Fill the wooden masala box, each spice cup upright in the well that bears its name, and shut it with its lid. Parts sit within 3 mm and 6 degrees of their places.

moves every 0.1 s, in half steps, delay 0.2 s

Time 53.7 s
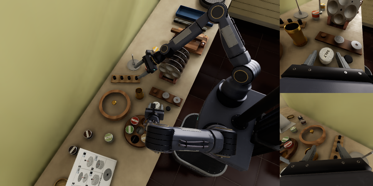C564 R478745403420554474469500595071e587671441 L508776360513562578599500484064e507667284

hold
hold
hold
hold
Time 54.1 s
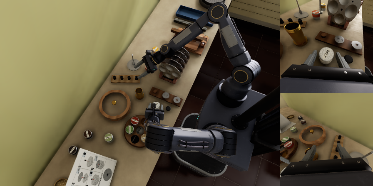C564 R478745403420554474469500595071e587671441 L508776359512562578599500485059e507667284

hold
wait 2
L502478499501498502490
L497456495501492502500
L489436483500484500500
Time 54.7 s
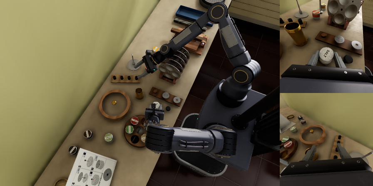C564 R478745403420554474469500595071e587671441 L508776359512562578599500485049e507667284

L481426469500476500500
L471434450500470500500
L462450437500464500500
L456470426502464499500
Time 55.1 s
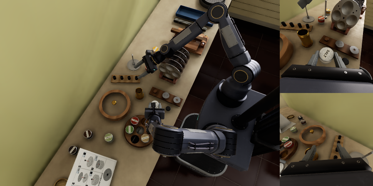C564 R478745403420554474469500595071e587671441 L505764356503562579600500496049e515656279

L453484421500464500500
L451494417500464500500
L453500421500466500500
L457504423500468500500
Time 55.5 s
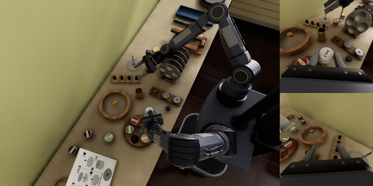C564 R478745403420554474469500595071e587671441 L496756341482562577597500523049e525649270

L460508429500468500500
L467514443500474500500
L477518462500480500500
L486518482
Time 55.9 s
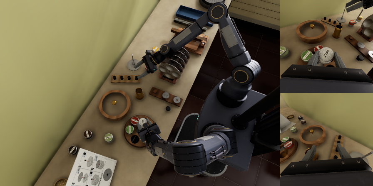C564 R478745403420554474469500595071e587671441 L486757324464562570589499546049e528648265

L496514500
L498508505
L498504505e489504513
hold
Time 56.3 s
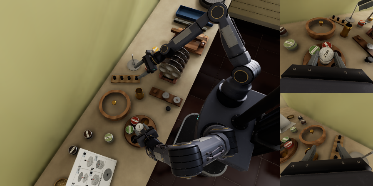C564 R478745403420554474469500595071e587671441 L482761319458562566584499554049e525651264

hold
L504500500500498500500
hold
L503498501
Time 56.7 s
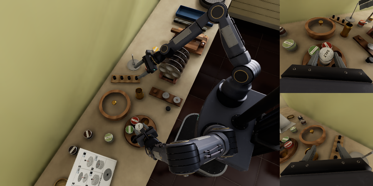C564 R478745403420554474469500595071e587671441 L481762320458562567584499554049e524651266

L502500499
L502516499e480508538
L503532496e461516571
L502534499e459522576
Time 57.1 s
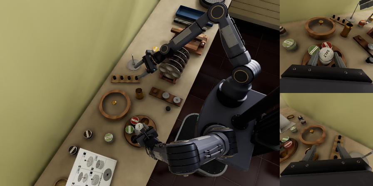C564 R478745403420554474469500595071e587671441 L482762320458562566584499555049e524651266

L502526499e467522565
L504522498e475522552
L502520499e479520541
L502520499e479522534
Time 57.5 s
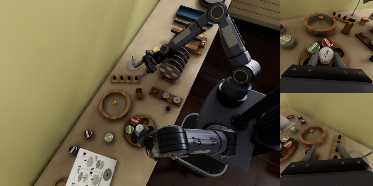C564 R478745403420554474469500595071e587671441 L482769320458562566584499554049e516655280

L502518499e483520532
L502510499e489514522
L502502499e497504506
hold
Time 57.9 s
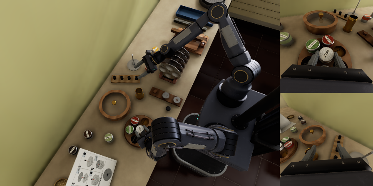C564 R478745403420554474469500595071e587671441 L482774320457562566584499555049e512660288

hold
L502498499500500500500
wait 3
L502498499500500500510
L502498499500500500508
hold
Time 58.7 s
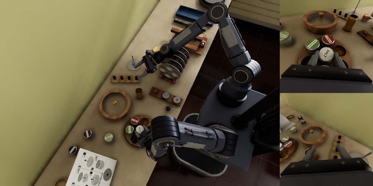C564 R478745403420554474469500595071e587671441 L482774320457562566584499554049e512660289

hold
hold
hold
R503492501 L504492498
R505474504 L509474491
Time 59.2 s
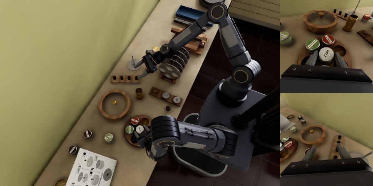C564 R478745403420554474469500595071e587671441 L482774320457562566584499554057e512660289

R513458516 L508450480501500502505
R526452540501498497500 L494422467504500503500
R538460566501496497497 L478408459506500503511
R544474583501496497500 L466408453507502505500
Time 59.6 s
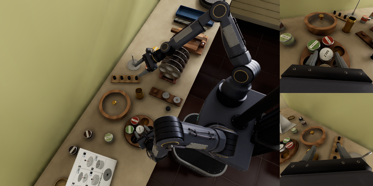C564 R479741405420554474469500595071e589666440 L482768317457561566584500555057e516655286

R550490593501496497500 L461420453508502507513
R552498593501494497500 L469442464
R553500594501494497500 L482462475504500503500
R554500596501496497500 L492480489
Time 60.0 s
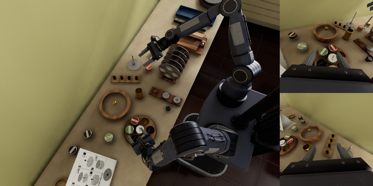C564 R488735421422556472466500594069e600660440 L476750308456556570584500554070e529644278

R552500593501496497500
R552500593502494499500e531514520
R552500593502494499500e527518522 L503500501
R553500594501496497497e521520518
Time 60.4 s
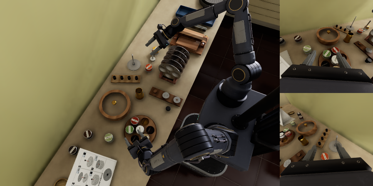C564 R499735442424558470463500593068e609660443 L473745305455555571584500554070e531642276

R549506592501496497500
R547516584501496497500
R540530571501496497500
R531550554501496497500
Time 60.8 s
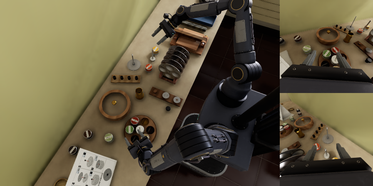C564 R510736462427559467459500591065e614665447 L473745305455555571584500554070e531643276

R520564533
R509568513502498499500
R505564504
R500562500
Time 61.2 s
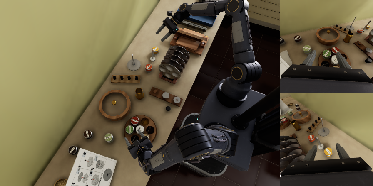C564 R517746474429561465457501590065e614673452 L473745305455555571584500554070e531642276

R501560497
R501554497
R499542498
R498526496
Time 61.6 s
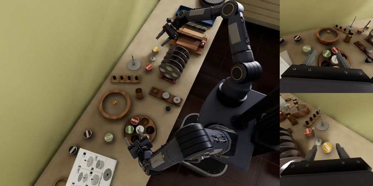C564 R517760475429561465456500590065e612682456 L473745305455555571584500554070e531642276

R495512496
R498504496
hold
R501498497
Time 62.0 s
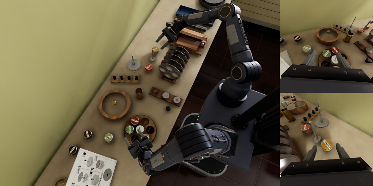C564 R516767474429561465456500590065e610686457 L473745305455555571584500554070e531642276

R501496497500498500500
hold
hold
hold
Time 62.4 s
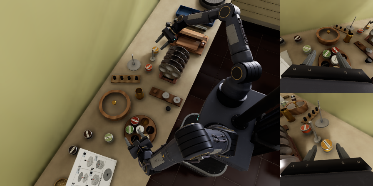C564 R516767474429561465456500590065e610686457 L473745305455555571584500554070e531642276

hold
L501500497
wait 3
R487518493
R473536487
R469542485 L500500500
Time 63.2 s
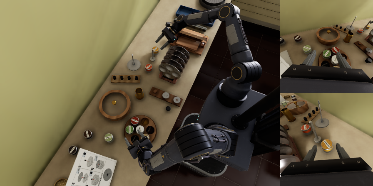C564 R516767474429561465455500590065e610686457 L473745305455555571584500554070e531643276

R479532486e484530504
R492518493e495518503
Re498508501
hold
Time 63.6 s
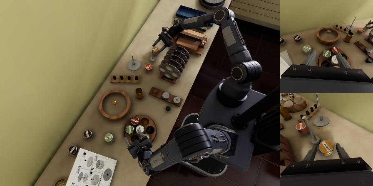C564 R510775471429561464455500589065e606693458 L473745305455555571584500554070e531643276

R501498497500500500478
hold
hold
hold
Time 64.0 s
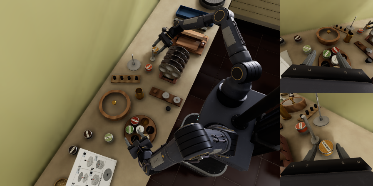C564 R510776471429561465455500590065e605694458 L473745305455555571584500554070e531643276

hold
hold
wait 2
R502476499500500500490
R502452499
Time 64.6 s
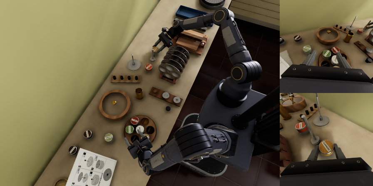C564 R510776471429561465455500590048e605694458 L473745305455555571584500554070e531643276

R502424499
R501406497500498500500
R500392491
R499390485500498500500
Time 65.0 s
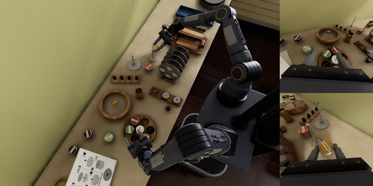C564 R510767471429561465456500590048e607687456 L473745305455555571584500554070e531643276

R498390471500496500500
R496396459500496500500e514440472
R494402442501496502500e517440468
R491414428501494502500
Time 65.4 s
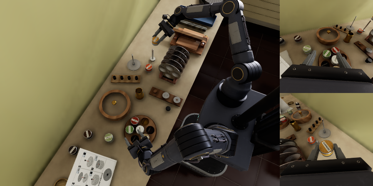C564 R510744468430562464454500589048e609672450 L473745305455555571584500554070e531643276

R490430413498494501500
R488446405498494501500
R487462396500494500500
R487474391500494500500
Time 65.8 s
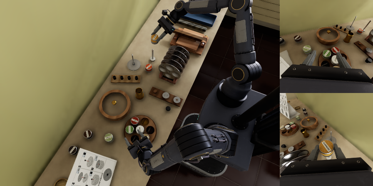C564 R508726453431561461451500587048e612659443 L473745305455555571584500554070e531643276

R486486389500494500500
R486494389
R487496387500496500500
R487496387498494501500
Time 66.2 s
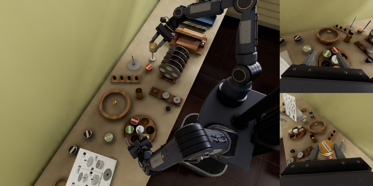C564 R504720430433561458447500585048e612651435 L473745305455555571584500554070e531643276

R486498389498494501500
R486500389500494500500e475494484
R488498388500494500500
R488498388500494500500
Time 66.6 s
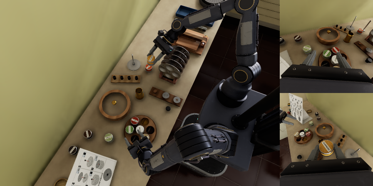C564 R500720403435561455444500583048e607647429 L473745305455555571584500554070e531643276

R488498388
R486498389500496500500
R488502393500494500500
R488508393500494500500
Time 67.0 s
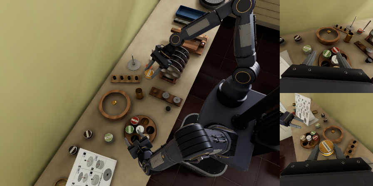C564 R497720382436561453441500581048e601645424 L473745305455555571584500554070e531643276

R488516397499494503500
R489526404
R490538414500496500500
R492548425500496500500
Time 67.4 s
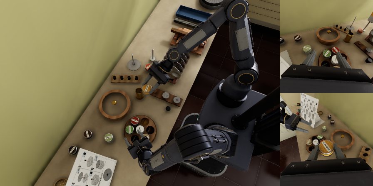C564 R494722359438561451438500578048e590644416 L473745305455555571584500554070e531643276

R493558436500496500500
R497562447500496500500
R499566460498496501500
R498570471
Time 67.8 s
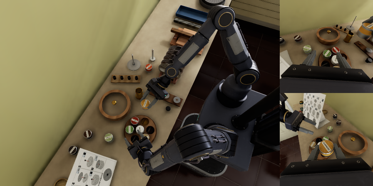C564 R491733342440562449436500576048e577650410 L473746305455555571584500554070e531643276

R500572479500498500500
R501568486500498500500
R502564492
R503556496e470554512
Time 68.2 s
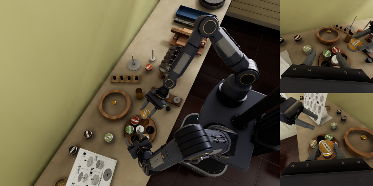C564 R490748335441561448434501575048e565662411 L473745305455555571584500554070e531643276

R501536497e480532501
R496522497500498500500
R496510497
R498504496
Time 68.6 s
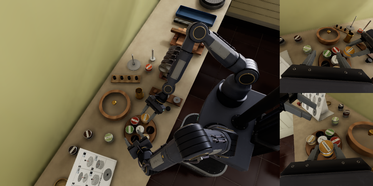C564 R490760333441561447434501575048e558673413 L473745305455555571584500554070e531643276

hold
hold
hold
hold
